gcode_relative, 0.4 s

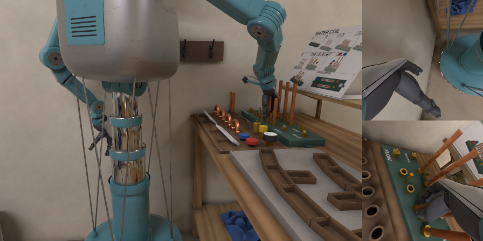R 430 -447 819, -14 3 -99, 92 -38 -14, 16, tips 15 30 124, 22 62 125, 4 59 123. L 70 256 622, -52 0 -85, -85 0 52, 96, tips 15 12 123, 21 -106 124, 4 -106 125. Base. Camera -720 -690 1078, 83 50 -25, 52 -85 0

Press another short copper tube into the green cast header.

T1 G91 G1 X5.7 Y-3.4 Z9.8 A-0.5 B-0.8 C-0.1 S20.0
T1 M100 (thumb) 0.8 -0.9 -1.0
T1 M100 (middle) -0.8 2.3 1.4
